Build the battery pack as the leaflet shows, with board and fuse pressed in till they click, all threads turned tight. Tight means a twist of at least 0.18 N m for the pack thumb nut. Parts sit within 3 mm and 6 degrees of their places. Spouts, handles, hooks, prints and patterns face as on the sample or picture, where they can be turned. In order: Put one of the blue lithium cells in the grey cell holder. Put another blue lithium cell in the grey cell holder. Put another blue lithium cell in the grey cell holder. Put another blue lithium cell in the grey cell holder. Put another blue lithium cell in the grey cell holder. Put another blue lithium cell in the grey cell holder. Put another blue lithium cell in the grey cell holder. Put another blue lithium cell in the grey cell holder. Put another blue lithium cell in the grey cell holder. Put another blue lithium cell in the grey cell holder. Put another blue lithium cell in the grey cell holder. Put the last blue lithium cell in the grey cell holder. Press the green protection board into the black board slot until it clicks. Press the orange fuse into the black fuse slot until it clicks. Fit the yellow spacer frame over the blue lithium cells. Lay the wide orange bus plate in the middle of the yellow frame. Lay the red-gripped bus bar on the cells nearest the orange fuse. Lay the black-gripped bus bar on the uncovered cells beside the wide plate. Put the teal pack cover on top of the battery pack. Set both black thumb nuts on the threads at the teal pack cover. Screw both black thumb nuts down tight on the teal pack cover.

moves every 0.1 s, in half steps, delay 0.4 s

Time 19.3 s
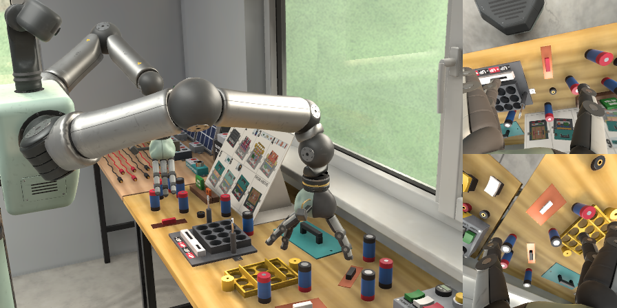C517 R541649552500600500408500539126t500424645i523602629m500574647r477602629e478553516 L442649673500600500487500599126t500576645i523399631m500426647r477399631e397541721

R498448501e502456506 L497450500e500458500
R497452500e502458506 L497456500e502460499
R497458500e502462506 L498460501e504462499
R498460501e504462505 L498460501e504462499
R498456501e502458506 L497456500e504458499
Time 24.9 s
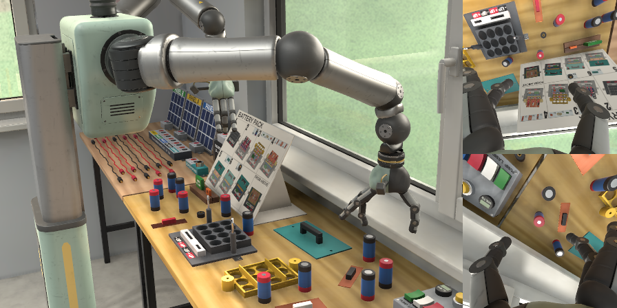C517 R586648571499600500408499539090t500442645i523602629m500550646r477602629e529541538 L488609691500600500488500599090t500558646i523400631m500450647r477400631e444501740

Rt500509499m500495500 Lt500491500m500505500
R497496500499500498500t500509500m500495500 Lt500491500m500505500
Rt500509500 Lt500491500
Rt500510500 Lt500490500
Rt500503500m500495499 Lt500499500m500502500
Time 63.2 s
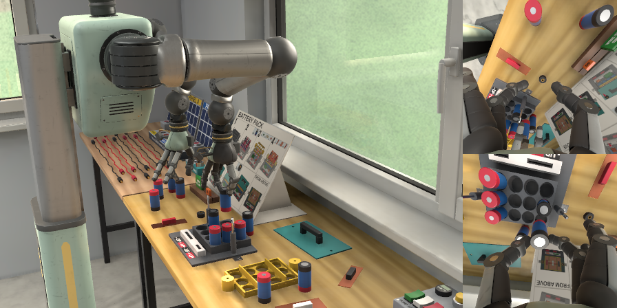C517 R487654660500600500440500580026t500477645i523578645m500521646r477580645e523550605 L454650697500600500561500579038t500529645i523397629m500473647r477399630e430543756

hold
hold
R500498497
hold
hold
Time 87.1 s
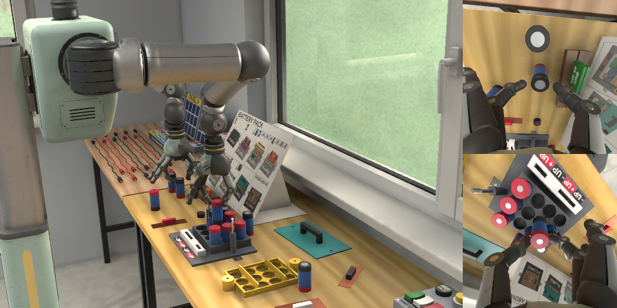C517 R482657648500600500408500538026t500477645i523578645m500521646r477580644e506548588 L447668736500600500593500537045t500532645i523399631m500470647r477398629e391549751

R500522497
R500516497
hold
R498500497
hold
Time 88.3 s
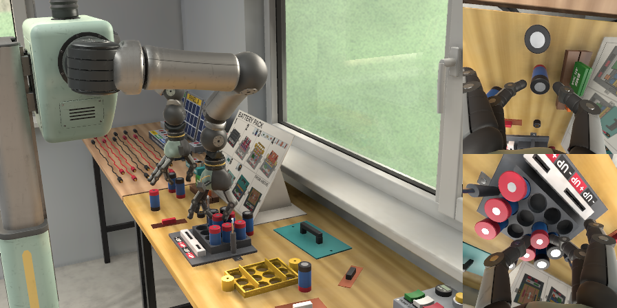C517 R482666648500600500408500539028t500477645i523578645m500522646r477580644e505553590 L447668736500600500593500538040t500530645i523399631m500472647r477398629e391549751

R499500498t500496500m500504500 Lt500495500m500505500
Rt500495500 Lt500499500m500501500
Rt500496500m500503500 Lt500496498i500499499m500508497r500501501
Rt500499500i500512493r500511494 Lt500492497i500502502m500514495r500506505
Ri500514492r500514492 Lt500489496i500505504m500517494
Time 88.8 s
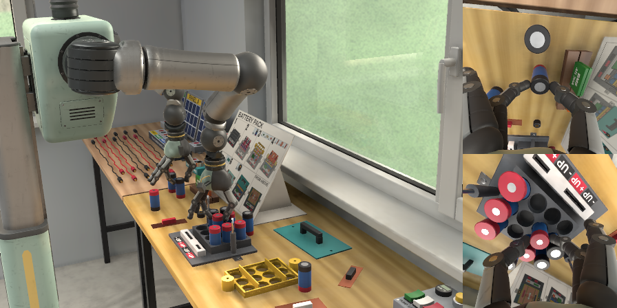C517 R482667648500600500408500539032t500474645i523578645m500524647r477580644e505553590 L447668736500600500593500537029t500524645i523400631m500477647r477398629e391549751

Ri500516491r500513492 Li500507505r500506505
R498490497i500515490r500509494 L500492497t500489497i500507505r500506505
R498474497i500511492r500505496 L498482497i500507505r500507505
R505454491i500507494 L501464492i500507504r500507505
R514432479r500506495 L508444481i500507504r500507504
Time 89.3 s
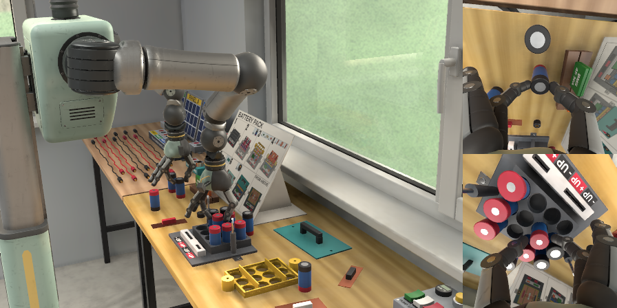C517 R482667648500600500408500539038t500471645i523591638m500526647r477593637e505553590 L447668736500600500593500538026t500523645i523405635m500479646r477403634e391549751

R530432454i500502498r500506495 L521436453500504500500i500506503r500507504
R549456423i500503497e526458423 L537444420500506500500i500506503r500507504
R566476403e525464405 L550454398501508502500i500506503r500507504e581484487
R573488395e518476397 L553464393500508503500i500506503r500506503e596484480
R573494392e510482396 L553468390498508501500
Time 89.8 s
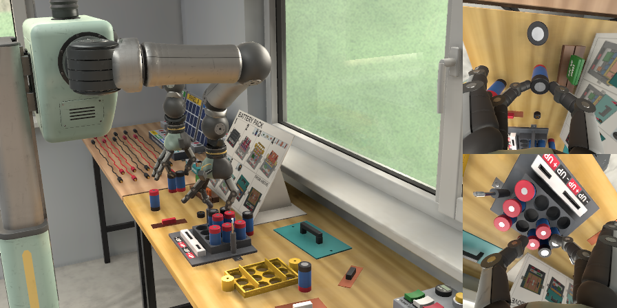C517 R485654643500600500408500539038t500471645i523600632m500526647r477600631e508545583 L449658732500600500593500536026t500523645i523415641m500479646r477413640e390545751

R570496392i500504497e503482396 L551470389500508500500
R569494393 L549468391500510500500r500503501
R570494392i500503498 L549468391500510500500
R570494392 L552468391500508500500
R571496393e479508412 L552468391500508500500e594488432
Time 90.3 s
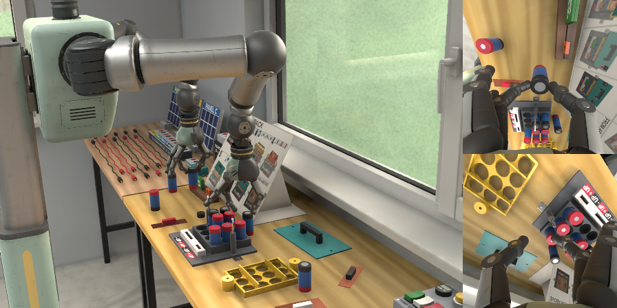C517 R504651615499600500408499539038t500471645i523601631m500526647r477602630e513537554 L464649704500600500596500530026t500523645i523421645m500479646r477420644e414542745

R573498392i500499501e476510417 L553468390498508501500e592484423
R568500396e475516428 L551468394500508500500e588468411
R559514410e478526446 L552468391499510498500e580464407
R541540432 L549470393499510498500e569474406
R525550460 L545482404499508498500e559474403
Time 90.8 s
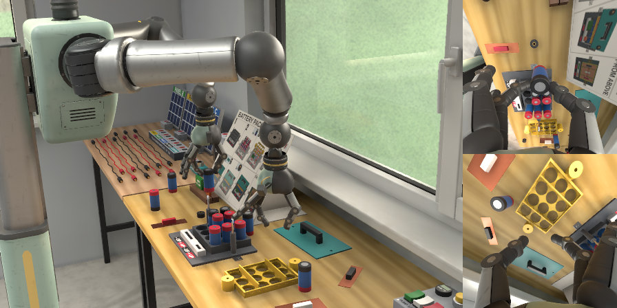C517 R525650587499600500408499539038t500471645i523602630m500526647r477602630e508537527 L478640674499600500598501521026t500523645i523422645m500479646r477423645e440539728

R509544485 L536502423500506500500e546484419
R500528500 L525522447e532508440
L514540469499502498500
L506550488
R497496502 L500554497
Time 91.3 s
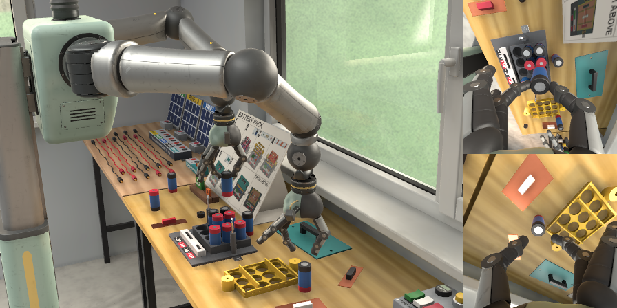C517 R536659571499600500408499539038t500471645i523602629m500526647r477602630e505543519 L492636647499600500599501514026t500523645i523422645m500479646r477423645e458531704

L497554500
L497554500e504546492
L498550501e502546493
L497540502
L497524502
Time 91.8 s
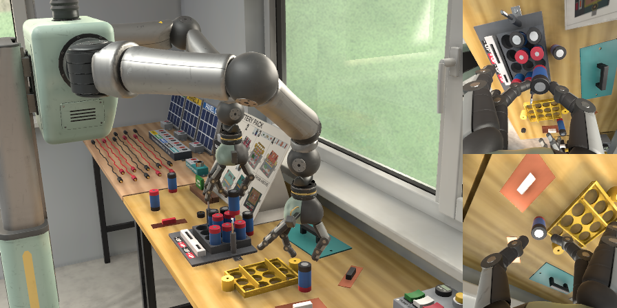C517 R536661571500600500408500539038t500471645i523602629m500526647r477602630e505544519 L494649642499600500599500513026t500523645i523422645m500479646r477423645e462540697

hold
hold
hold
hold
hold
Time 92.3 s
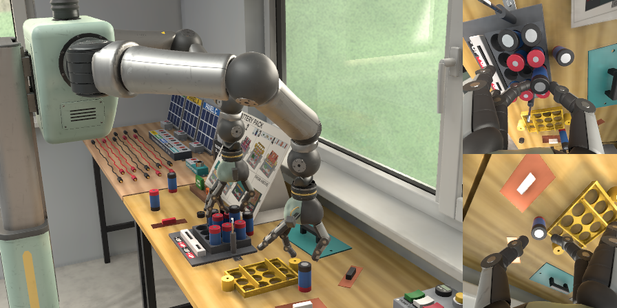C517 R536661571500600500408500539038t500471645i523602629m500526647r477602630e505544519 L494659642500600500599500513026t500523645i523422645m500479646r477423645e462548696

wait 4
L495498504
hold
hold
hold
R498508501t500497500m500503500 L497510500
R498516501500502500500t500496500m500504500 L497520500
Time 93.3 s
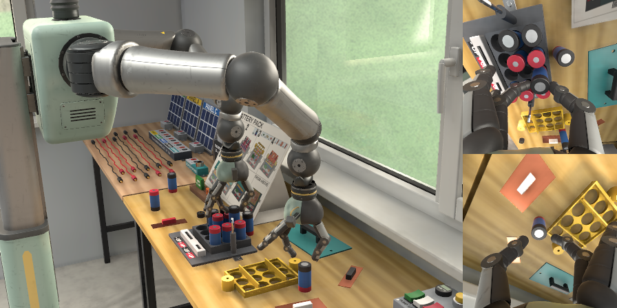C517 R536661571500600500408500539038t500471645i523602629m500526647r477602630e505544519 L494659643500600500599500513026t500523645i523422645m500479646r477423645e462548697

R498522501 L497524500
R498522501 L498524501
R497522500 L498520501
R498516501 L497514500
R496508501 L496508501
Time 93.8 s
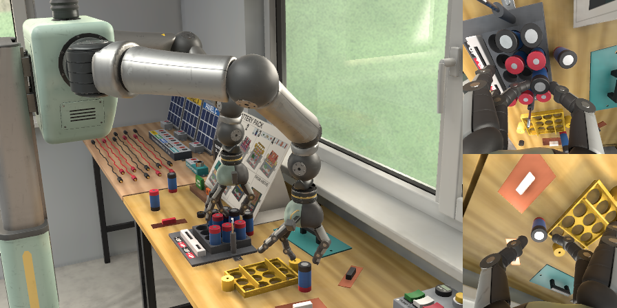C517 R536664571500600500408500539043t500469645i523602629m500530647r477602630e505546521 L494663642500600500599500513026t500523645i523422645m500479646r477423645e462550696

hold
L497498502
hold
Rt500502500m500498500 Lt500492497m500512496
Rt500505500m500495500 Lt500497499m500504499
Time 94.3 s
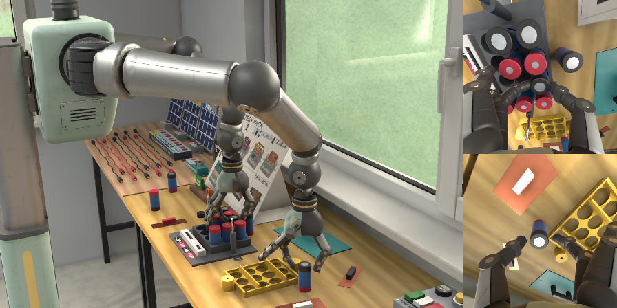C517 R536668571500600500408500539045t500468645i523602629m500530647r477602630e506548522 L494667642500600500599500513026t500523645i523422645m500479646r477423645e462553695

Rt500506500 Lt500501500m500499500
R498498501t500506500m500495500
Rt500506500m500495500 Lt500501500
Rt500506500m500495500 L498500501t500501500m500499500
Rt500506500m500495500 Lt500503500m500497500
Rt500501500m500498500 Lt500505500m500496500
Rt500504498m500493498 Lt500504500
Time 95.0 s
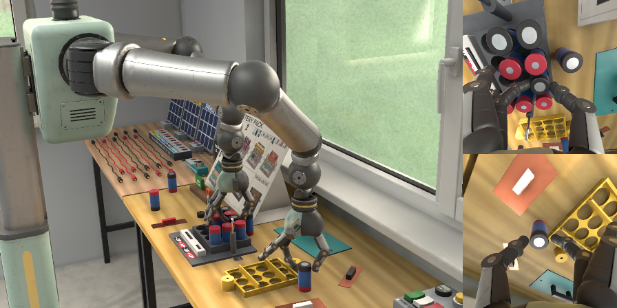C517 R536668571500600500408500539034t500473645i523602629m500525647r477602630e506548522 L494666642500600500599500513030t500524645i523422645m500477647r477423645e462553695

Rt500508497i500497503m500487496r500497503 Lt500502500i500489494r500489494
R497496500t500512496i500493506m500483494r500493506 L497496500i500484491r500483491
R498484501i500492506r500492506 L497482500i500481488
R498468501i500493506m500483494r500493506 L497464502i500487491r500487491
R496444501i500494505r500494505 L491438507i500491493r500490492
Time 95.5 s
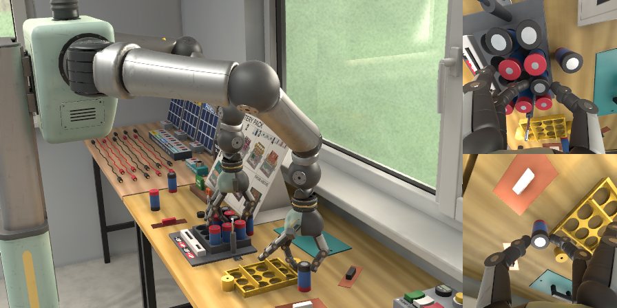C517 R536668571500600500408500539028t500476645i523602629m500522647r477602630e506548522 L494667643500600500599500513037t500529645i523422645m500474647r477423645e462553695

R494422505i500493504r500493504 L481422518i500494495r500492493
R487412515497502500500 L458436540
R473414531497506500500e501458502 L436460565r500497498e465464573
R454436559500510500500e509468521 L420486583
R438458579500514500500 L413500591i500499499
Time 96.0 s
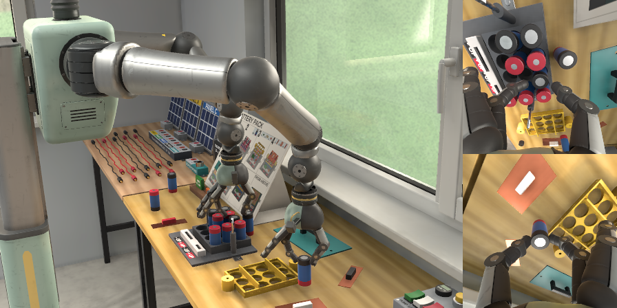C517 R536660571500600500408500539027t500477645i523593637m500521647r477593637e504543518 L493657643500600500599500513038t500529645i523401632m500473647r477402633e461546700

R426474591498516501500 L410508593
R423480596498516501500 L409508594
R423482596500516500500 L409508591
R423482593500518500500e522496584 L411506590
R420484596500518500500 L409506591
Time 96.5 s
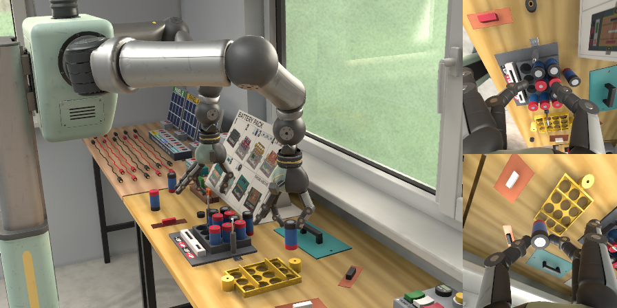C517 R525643585500600500412500547027t500477645i523583644m500521647r477583644e507536524 L474650663500600500599500513038t500529645i523398629m500473647r477397629e446540723

R423482596500518500500e513496601 L411508590e369516567
R421482597501518502500e506480612 L409508591e348532563
R423482593500516500500e499480612 L411508590e343524546
R421482594500516500500e492492613 L418516584e355514529
R421482594501518502500e482482616 L432524569e379520514
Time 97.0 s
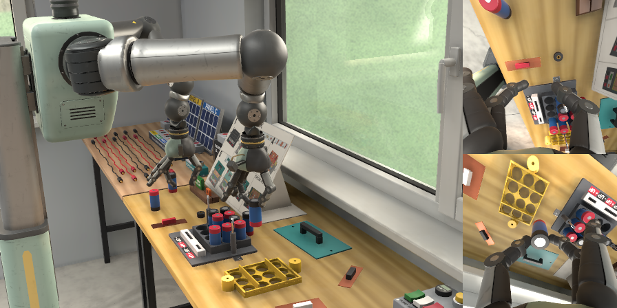C517 R503639611500600499421500561027t500477645i523583644m500521647r477583644e512536549 L450652688500600500599500513038t500529645i523398629m500473647r477398629e415542745

R425484592501518502500e473480615 L456528542e431520503
R430488585503516500500e469496603 L482528516e480516500
R441506571503514500500 L497518502e502510499
R458524550501510502500 Le503502500
R472538529500506500500
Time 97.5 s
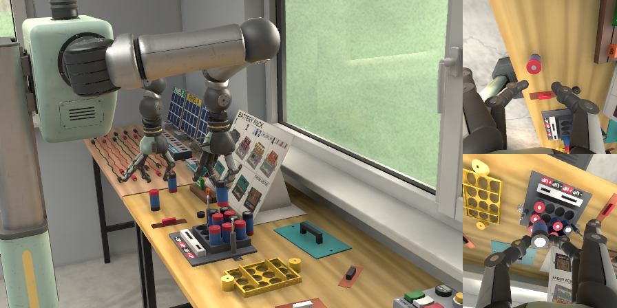C517 R482634637500600499432501573027t500477645i523583644m500521647r477583644e508531580 L428657710500600499599500513038t500529645i523398629m500473647r477398629e380547752

R483548514
R492552503 L498498497500502500500
R499554498
R500554497 L500498497
R500554497e497546502
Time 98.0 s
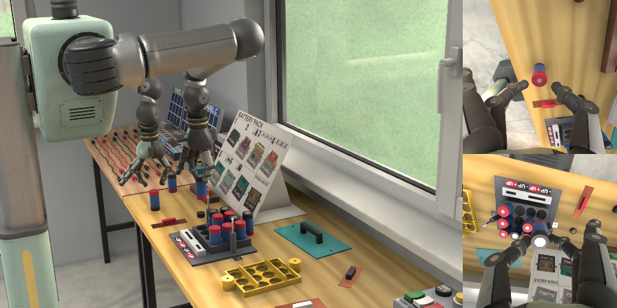C517 R470640653500600499439501579027t500477645i523583644m500521647r477583644e502537596 L427661711500600500599500513038t500529645i523398629m500473647r477398629e380549751

R499544498
R498532497
R498516497
hold
R500498497500502500500
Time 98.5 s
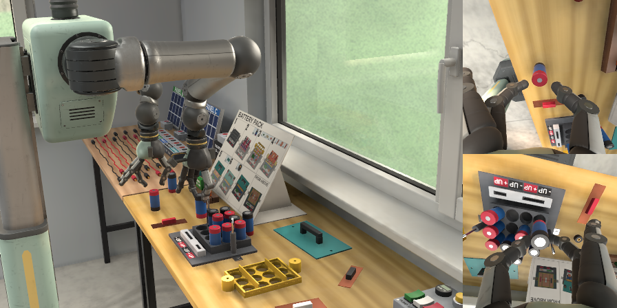C517 R469656653500600499439501579027t500477645i523583644m500521647r477583644e501549598 L427661711500600500599500512038t500529645i523398629m500473647r477398629e380549751

hold
hold
hold
hold
hold
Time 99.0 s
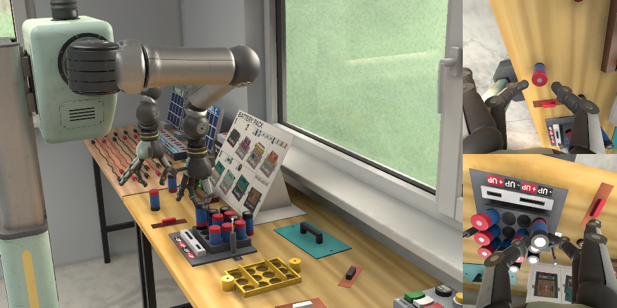C517 R469659653500600499440500580027t500477645i523583644m500521647r477583644e501550598 L427661711500600500599500512038t500529645i523398629m500473647r477398629e380549751

hold
R499498496 L501498494
hold
R499498496
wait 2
R499510498 L498506497t500502500m500498500
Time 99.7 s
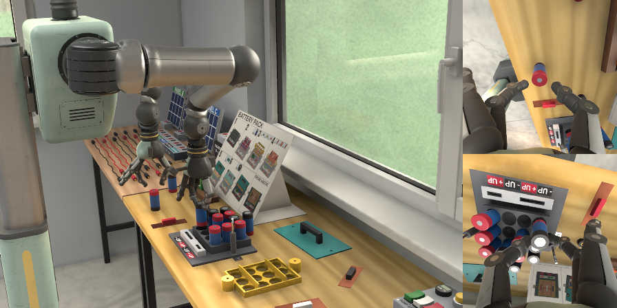C517 R469659653500600499440500580027t500477645i523583644m500521647r477583644e501550598 L427661711500600500599500512038t500529645i523398629m500473647r477398629e381549751

R499522498 L496516495502498499500t500504500m500496500
R498526497 L498524494
R500524497 L499526496
R500522497 L499522498t500501500m500499500
R499516498 L499518498
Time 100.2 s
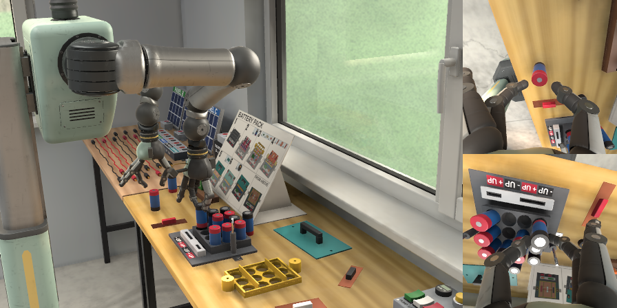C517 R469662653500600499440501580027t500477645i523583644m500521647r477583644e501552598 L427662710500600500599500513041t500530645i523398629m500472647r477398629e381550751

L499510498
R498500497
hold
hold
Rt500508498i500505497m500487496r500505497 Lt500498500m500502500
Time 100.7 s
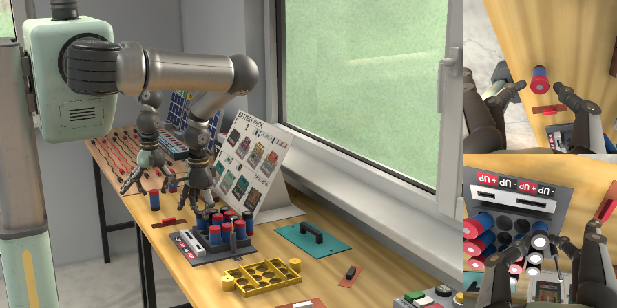C517 R469667653500600499440500580026t500477645i523583644m500521646r477583644e500555598 L427668710500600500599500513045t500532645i523398629m500469647r477398629e383552751

Rt500503499i500502499m500496499r500502499 Lt500495500m500505500
Rt500499500i500500501m500501500r500500501
Ri500499501 Lt500495500m500505500
Rt500499500m500501500 Lt500495500m500505500
Rt500499500i500498501r500501500 Lt500495500m500505500
R499500498t500497500i500505497m500503500r500505497 Lt500495500m500505500
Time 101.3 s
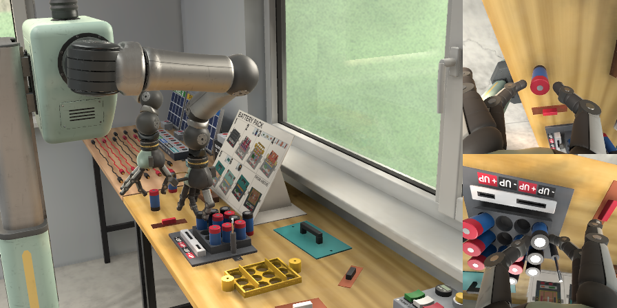C517 R469667653500600499440500580028t500477645i523584643m500522646r477584643e500555598 L427668710500600500599500513040t500530645i523398629m500472647r477398629e383552751

Rt500495500i500505497m500504500r500505497 Lt500495500m500505500
Ri500504497r500503498 Lt500498499m500504499
Ri500504498m500502500r500503498 Lt500494498i500504503m500510497r500502502
Rt500499500i500509494r500509494 Lt500490496i500506505m500516494r500506505
Ri500512491r500512492 Lt500489496i500506505m500516494r500507506
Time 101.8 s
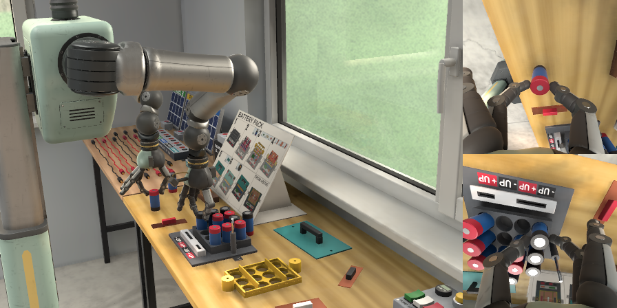C517 R469667653500600499440500580033t500474645i523584643m500524647r477585643e500556598 L427668710500600500599500513029t500524645i523398629m500478647r477398629e383552751

R500496497t500501500 L498496497t500489496i500506505m500517494r500507506
R500484497i500508493r500506495 L499486496t500489497i500506505r500506505
R501468494500498500500i500506495 L502476493500502500500i500507505r500507505e506486501
R510454474500490500500r500504497 L516468475500506500500i500507504
R521450448502480499500 L532460450500510500500i500507504
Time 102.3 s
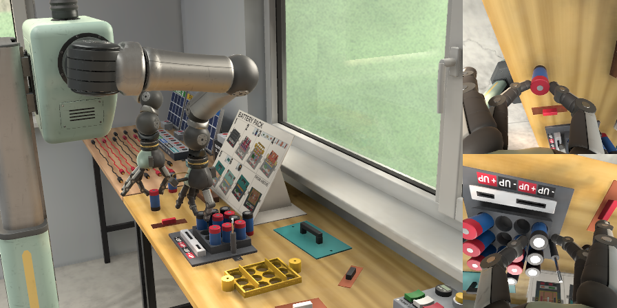C517 R469667653500600499440500580039t500471645i523595636m500527647r477595635e500556598 L427668710500600500599500513026t500523644i523403634m500479646r477403634e383552751

R534460417503468500500i500501499r500504496e536454429 L552458421500516500500i500507504
R547470395501458502500r500504497e539452406 L563460402501522502500i500507504r500499499
R553476385500454500500e534458394 L568462396501524502500i500507504
R550478385500452500500e525458389 L568462396500524500500i500506503
R547478385500452500500e515458386 L567464397500524500500
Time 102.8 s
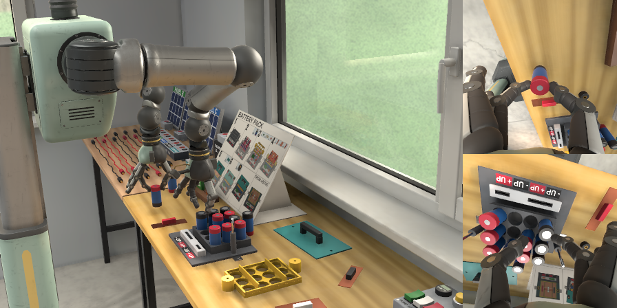C517 R472657646500600500431500573038t500471645i523602629m500527647r477599632e506546588 L432661703500600500600500507026t500523645i523413640m500479646r477413641e395550750

R545480389500454500500 L566464395500524500500
R541484400500458500500e499492382 L567462394500522500500e616474414
R536492413498466501500e493504397 L567464397500522500500e606456405
R526502442499478498500e493510432 L566468400500524500500e590462404
R512510470499488498500e495516468 L560478408499522498500e571482412
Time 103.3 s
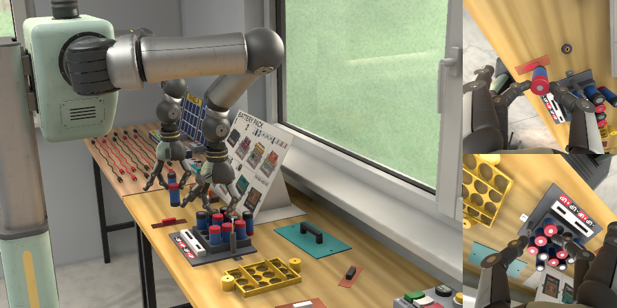C517 R487651615500600501407500536038t500471645i523603629m500527647r477602629e512535556 L451651675500600500599500484026t500523645i523421645m500479646r477416643e433548735

R501508492 L544504433499516498500
L528530458497510500500
L512548480
L504554492499502498500
L500548497
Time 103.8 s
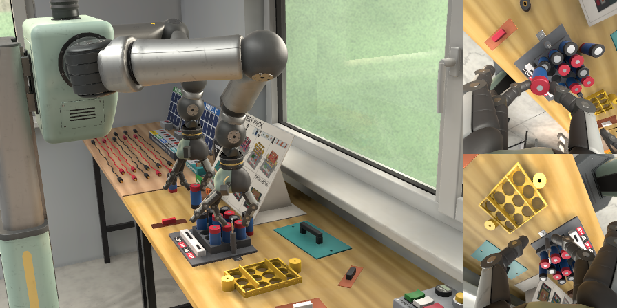C517 R494651598499600500401499514038t500471645i523603629m500527647r477602629e511537539 L470644648500600501593500464026t500523645i523421645m500479646r477416643e455542711

L497536500
L497518500
L498504501
hold
hold
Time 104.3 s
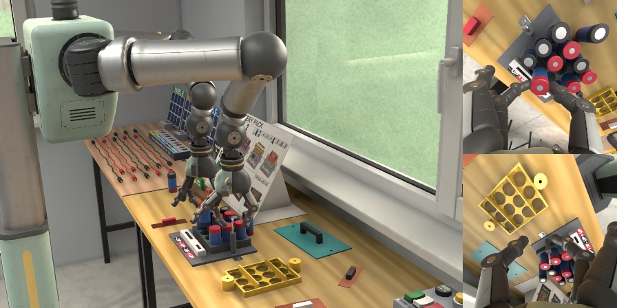C517 R494651599500600500401500514038t500471645i523603629m500527647r477602629e511537540 L473657644500600500592500461026t500523645i523421645m500479646r477416643e457551706

hold
hold
hold
hold
hold
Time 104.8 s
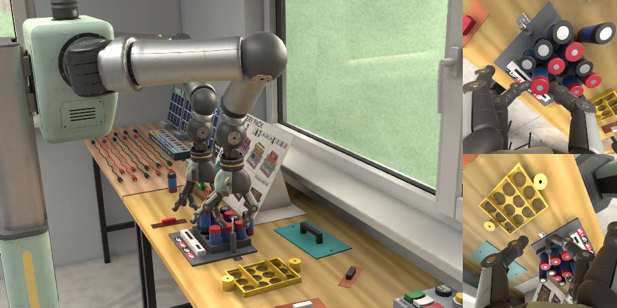C517 R494651599500600500401500514038t500471645i523603629m500527647r477602629e511537540 L473659644500600500592500461026t500523645i523421645m500479646r477416643e457551706

R497498502 L497498502
L495498504
hold
L498498501
hold
L497500500
L497510500
L500520500
L500524500
L497524500
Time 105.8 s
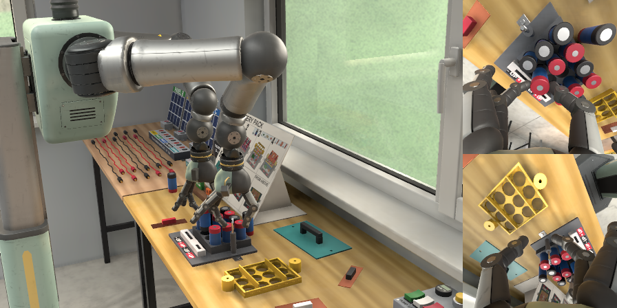C517 R494651599500600500401500514038t500471645i523603629m500527647r477602629e511537540 L473659645500600500592500461026t500523645i523421645m500479646r477416643e457551707

L497520500
L497516500
L498508501
hold
hold
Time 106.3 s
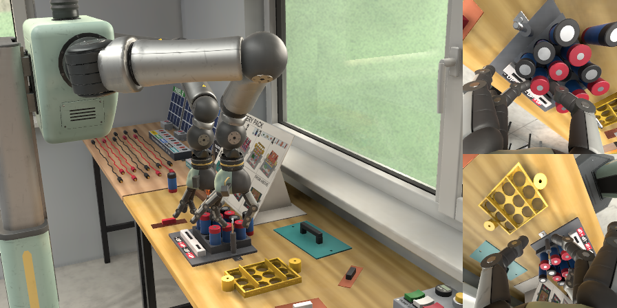C517 R494651599500600500401500514038t500471645i523603629m500527647r477602629e511537540 L473665644500600500592500461026t500523645i523421645m500479646r477416643e457556706

Rt500499500m500502500 Lt500492498i500501500m500513496r500496498
Rt500496500m500504500 L497500500t500497499m500504499r500499499
Lt500501500i500499500m500499500r500501500
Rt500497500 Li500499500r500501501
R498500501500498500500m500501500 Lt500501500m500499500r500503502
Lt500501500
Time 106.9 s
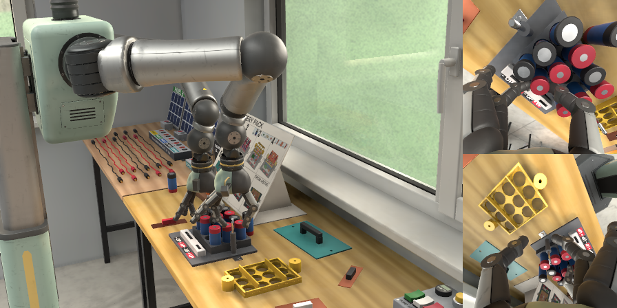C517 R494651599500600500401500514040t500471645i523603629m500528647r477602629e511537540 L473667644500600500592500461027t500523645i523422645m500479647r477415642e457557705

R497498500500500500500 Lt500503500i500496498m500497500r500497498
Lt500505500m500496500
hold
L498498501t500502500i500490494r500491494
L498496501i500487492r500488492
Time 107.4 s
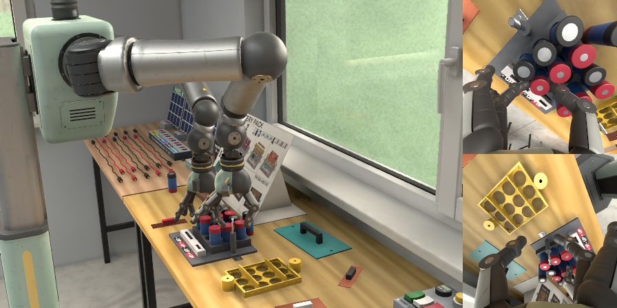C517 R494651599499600500401499514045t500468645i523603629m500531647r477602629e511537540 L473667644500600500592500461031t500525645i523421645m500477647r477418644e457557705

L498484501i500487491
R497498502 L497468502i500488491r500492494
R499492511 L495446507i500491493
R502486522500498500500 L491428515500496500500
R507488548500492500500 L485434540501490502500r500496496
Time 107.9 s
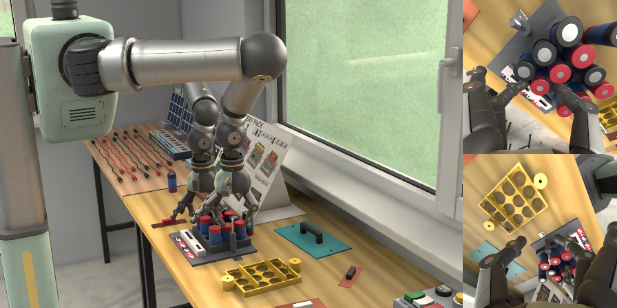C517 R494651599499600500401499514045t500468645i523603629m500531647r477602629e511537540 L473665644500600500592500461038t500529645i523407637m500473647r477404635e457556706

R512496574500490500500 L478454566501486502500i500499499e466462557
R515504597500488500500 L471480593500482500500r500497497e445472579
R517510606500486500500 L464500610500478500500
R518510610502484499500 L461506612500476500500
R517512609502484499500 L459508613500476500500
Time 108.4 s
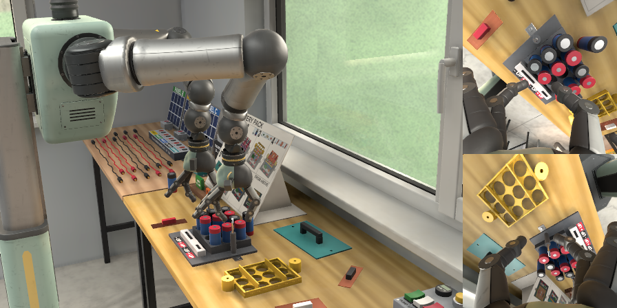C517 R496649609499600500400499509045t500468645i523603629m500531647r477602629e512537549 L470650653500600500594500467038t500529645i523398630m500473647r477399631e452545715

R518510608502486499500 L462508611500478500500
R517514603500486500500e473512605 L463508612500478500500e398496564
R516522589500488500500e471518593 L463506612502476499500e398492554
R514528570502490499500 L463508612502476499500e399492543
R507530538 L464508610501476502500
